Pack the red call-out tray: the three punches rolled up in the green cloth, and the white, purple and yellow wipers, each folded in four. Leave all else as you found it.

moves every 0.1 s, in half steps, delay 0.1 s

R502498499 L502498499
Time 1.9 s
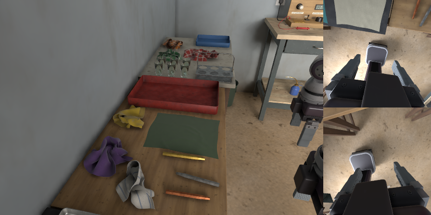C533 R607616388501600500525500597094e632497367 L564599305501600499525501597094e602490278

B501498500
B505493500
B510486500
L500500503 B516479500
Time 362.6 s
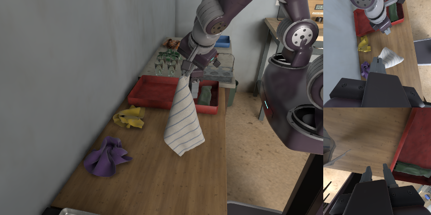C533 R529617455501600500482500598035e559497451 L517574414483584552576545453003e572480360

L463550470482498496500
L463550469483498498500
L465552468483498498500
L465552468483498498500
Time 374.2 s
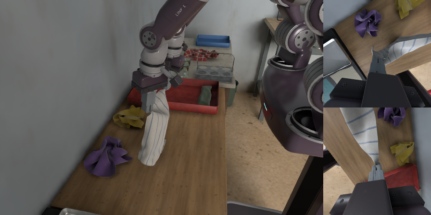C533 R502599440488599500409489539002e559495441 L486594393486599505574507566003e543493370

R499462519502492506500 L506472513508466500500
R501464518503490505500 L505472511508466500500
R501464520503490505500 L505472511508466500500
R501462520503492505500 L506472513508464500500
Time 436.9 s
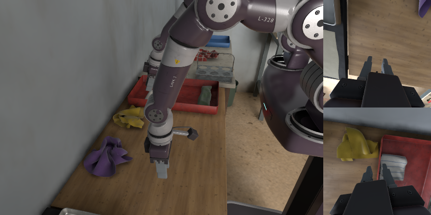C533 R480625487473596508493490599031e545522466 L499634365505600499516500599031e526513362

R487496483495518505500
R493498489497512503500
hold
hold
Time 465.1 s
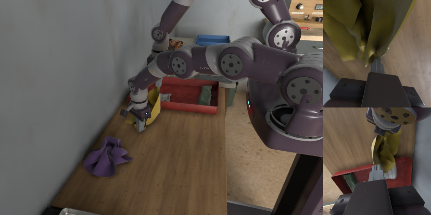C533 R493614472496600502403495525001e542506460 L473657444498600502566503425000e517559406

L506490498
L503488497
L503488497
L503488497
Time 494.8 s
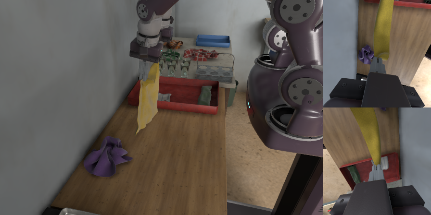C533 R494583472489599503404489525001e557489457 L482584425485598510596517476002e538491383

R561512488498500492500 L561524488494500491500
R569514486498500492500 L567526488494500491500
R573516485497500490500 L571528487494500491500
R573518485497500490500 L573528487493500489500
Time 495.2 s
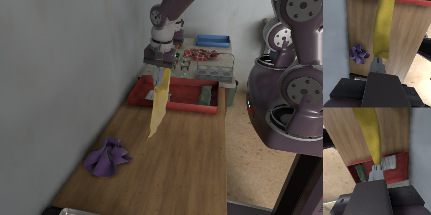C533 R507587469494600501403494525001e562486456 L495590423490599506596511475002e542490384

R573518485497500490500 L571528487493500489500
R571516485497500490500 L569528488494500491500
R567514486497500490500 L567528488494500491500
R559514487498500492500 L559524488496500491500
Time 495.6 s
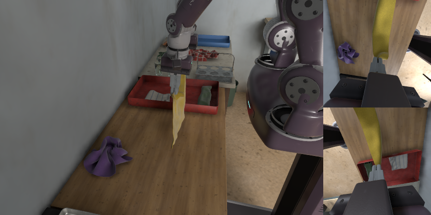C533 R522591466501600499403501525001e568484454 L510596420496600501597504475002e547489385

R543512491498500494500 L543520491
R529510492500500494500 L528516495499500496500
R514510496 L512512497
R498510501500500500500 L498510501
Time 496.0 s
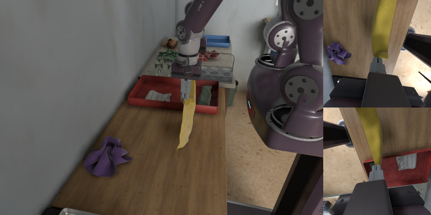C533 R530593465505600499403505525001e571483454 L518601419500600499597500475002e548490386

R483510505 L483510505
R470510506501500502500 L470510506
R461512508 L459512509501500502500
R451514511501500504500 L451512511503500503500
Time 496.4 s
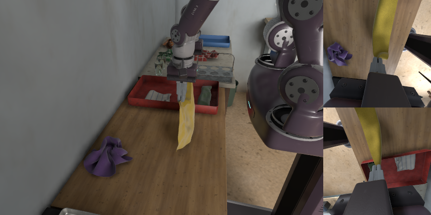C533 R525596466504600499403504525001e567485455 L513603420501600499597499475002e545492388

R447514512 L447512512503500505500
R449514511501500504500 L447514512
R450514513502500506500 L449514511503500503500
R450516513 L452516513503498503500
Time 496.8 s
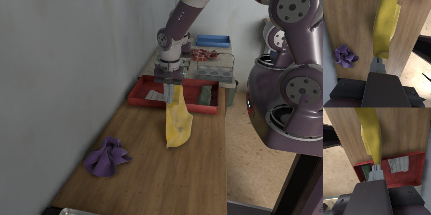C533 R514600469502600499403503525001e559490457 L502607423499600501597501475002e539497390

R453520510501500504500 L454520512503498505500
R457524509501500504500 L455524510
R461530508502500506500 L461528508503500503500
R465534509 L465532507503500503500
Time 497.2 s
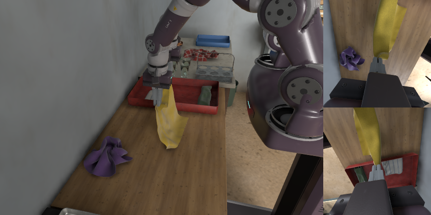C533 R504605471500600500403500525001e551496459 L492612426497600502597503476002e532504393

R467536509501500504500 L465536507501500504500
R467536509501500504500 L465536509501500504500
R467536507502500506500 L465536509503500505500
R467534507 L467536507
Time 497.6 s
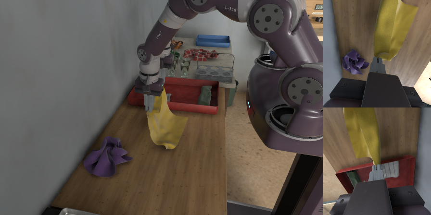C533 R496613474498600500403498525001e544504461 L484620428495600503597505475002e526512395

R465534507501500504500 L467536507503500503500
R465536507501500504500 L465536507503500503500
R467538509502500506500 L465536507501500504500
R469536508 L467534507501500504500
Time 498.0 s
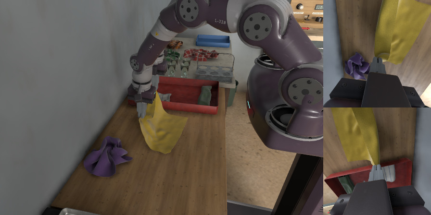C533 R488621475496600500403496525001e538512463 L476628430494600505597507475002e521521397

R470530506503500503500 L471530508503500505500
R474524505 L475526507
R484518502 L482518503
R490512503 L490512501
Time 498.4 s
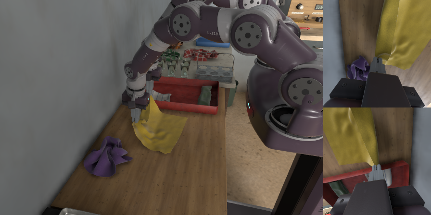C533 R482627477494600502403494525001e533521464 L470634431492599506596510475002e517529398

hold
R500498500501500502500 L500498500
hold
R501498498
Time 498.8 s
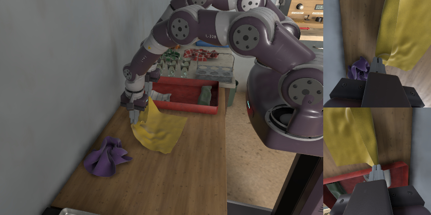C533 R481629478494600502403493525001e532523464 L468636432491599506596510475002e516532398

hold
R503498497
R507498496 L505498497
R511500495 L509500496500504500500
R521500494499500498500 L515500496498508499500
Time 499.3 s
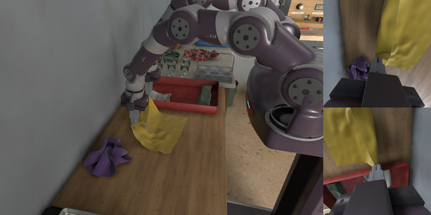C533 R481629477493600502403493525001e533522464 L469636431491599506596510475002e516532398

R527500493499500496500 L519500495497510497500
R532502489498500494500 L525500493497512497500
R538504486498500494500 L528502490495514495500
R542504487498500494500 L528502490495514495500
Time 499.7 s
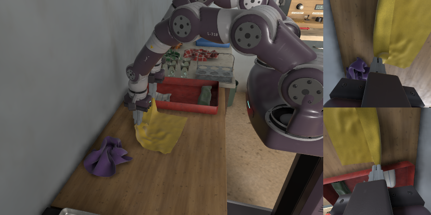C533 R487630475496600501403496525001e534521464 L473637431494600505594507467002e517530398

R540506487498502494500 L528504490497516495500
R538508488498502494500 L529504492497518497500
R538510488498502494500 L527506491497518497500
R538510488498502494500 L527506491497518497500
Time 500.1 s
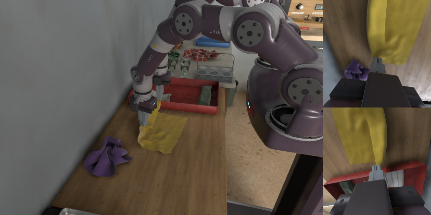C533 R495632473500600500403500526001e535519463 L479638429497600502589504455002e519529399

R538514488498502494500 L527506491497520497500
R538516488498502494500 L527508493497520497500
R536516488498502494500 L527508493497520497500
R536516488498502494500 L527508491497520497500
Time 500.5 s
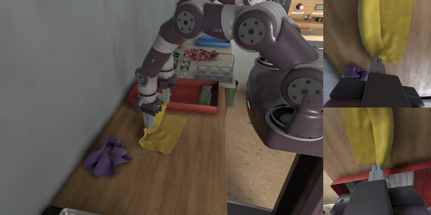C533 R502635471504600499404504527001e536518463 L484639428500600500583501444002e520528400

R532518489499504496500 L525510491497520497500
R532522489499504496500 L525510491497520497500
R532524489499502496500 L527512491497520497500
R530524490499502496500 L525512491499520496500
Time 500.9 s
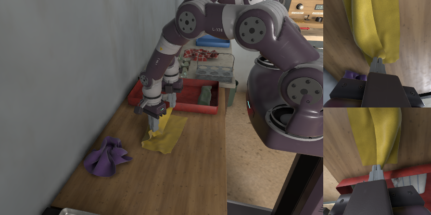C533 R510640469508600498405508530001e536520462 L489642426502600498572497431002e521529401

R530524490501502496500 L525512491499520496500
R527520491501502496500 L523510492499518496500
R523518492499502496500 L519508493499516498500
R517512493 L513506494499512498500
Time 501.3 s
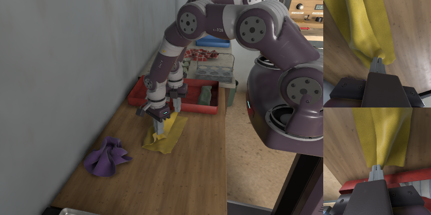C533 R515645467510599498405511531001e535523462 L494645425504600496563494423002e522529401

R511508495 L509504496498508499500
L505502497
hold
hold
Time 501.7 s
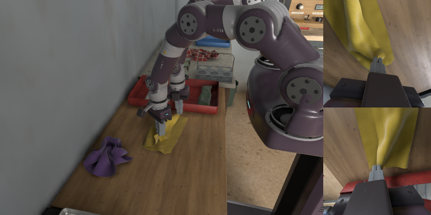C533 R518647466511599497406512531001e535525462 L496646424505600495558493419002e522530402

hold
R502500499
R504502499 L504500499
R507506496 L506502498
R509508496499502498500 L507504496
R510512497 L507504496
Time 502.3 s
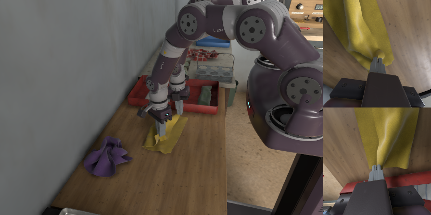C533 R518648466511599497406512531001e535525462 L496646424505600495558493419002e522530402

R510514497501500498500 L505504497
R510512497 L506504498
R510510497 L506504498
R508506498 L506502498
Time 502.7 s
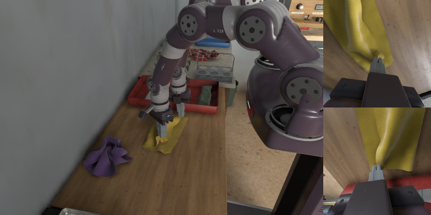C533 R520651466513599497406513532001e534528462 L497648423505600495558493419002e523531402

R505504497499500498500
hold
L501500498
R502498499
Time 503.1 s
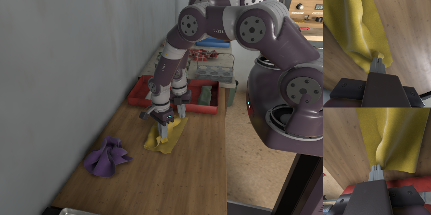C533 R521652465514599497406514532001e534529462 L498648423505600495558493419002e523531402

hold
hold
L503498497500500500515
L505498495500500500518
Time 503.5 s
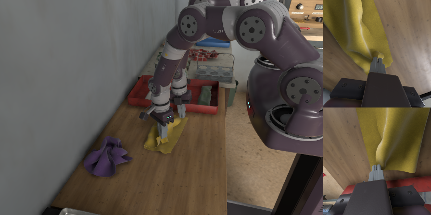C533 R521652466514599497406514532001e534529462 L498648423505600495558493419002e523531402

L508500490
L509502485500500500520
L512504482
L514504482500500500513
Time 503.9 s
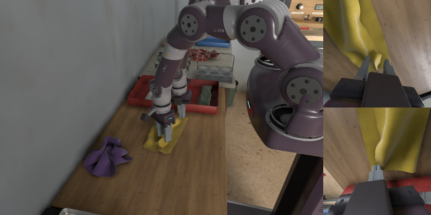C533 R521652466514599497406514532001e534529462 L499649421505600495558493419040e523531402

L514506482
L512508482500500500505
L510508485
L509508487
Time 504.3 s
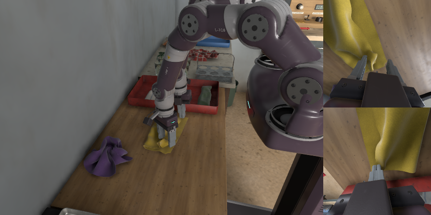C533 R521652466514599497406514532001e534529462 L502650418505600495558493419059e523530401

L508506490
L504504493
L503500497
hold
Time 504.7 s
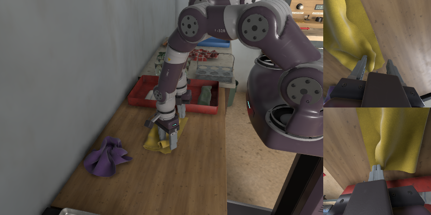C533 R521652466514599497406514532001e534529462 L503652416505600495558493419059e523531400

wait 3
L501496498
L499492498
L500488500
L500482500
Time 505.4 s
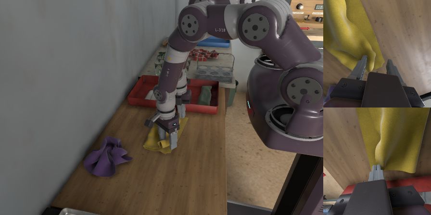C533 R521652466514599497406514532001e534529462 L503651416505600495558493419059e523530400

L500478500
L502476499
L502476501
L501478502
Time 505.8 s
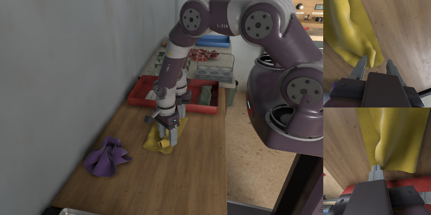C533 R521652466514599497406514532001e534529462 L503647416505600495558493419059e524527400

L500486500
L499490498
hold
hold
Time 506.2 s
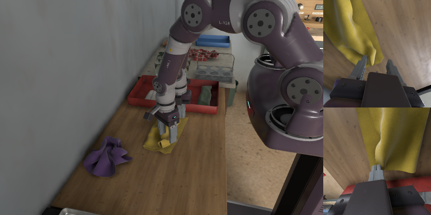C533 R521652466514599497406514532001e534529462 L502644417505600495558493419059e524524399

hold
L500500500
L496502501501500502494
L490502501
L486504502500500500489
L484508502
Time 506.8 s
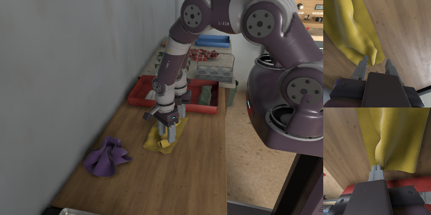C533 R521652466514599497406514532001e534529462 L501644417505600495558493419053e524525399

L488514501
L492518500
L496522499
L498522501
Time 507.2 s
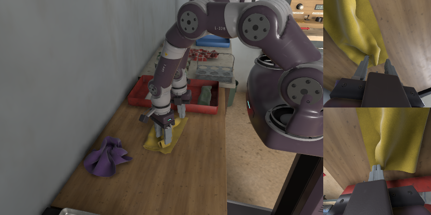C533 R521652466514599497406514532001e534529462 L498648417505600495558493419048e522529399

L500524500
L501522498
L501518498
L501512498
